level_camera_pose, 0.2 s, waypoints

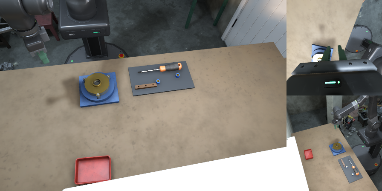R -324 574 453, -1 100 0, -48 -1 88, 24. Base. Camera 750, 5 88 47, 100 -6 0
R419643363499600500452499588024 B500500500

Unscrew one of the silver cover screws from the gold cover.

R429649362500600500498500600016
